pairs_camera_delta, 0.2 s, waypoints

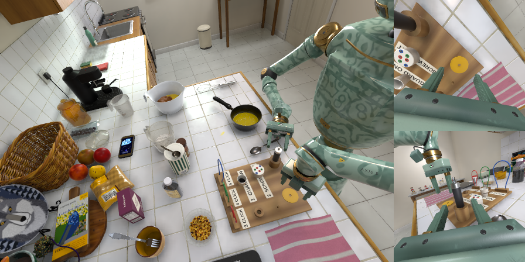R 339 65 757, -35 75 -56, -92 -18 34, 55. L 344 204 630, 16 65 74, 66 49 -57, 70. Base. Camera 736, -16 -64 -75

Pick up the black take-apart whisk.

R: position x=-9 y=+20 z=-17 | L: position x=+4 y=+13 z=+17 rotation rx=+0.0 ry=-0.1 rz=+0.0 | base forward=+0 left=-1 turn_left=+0.0
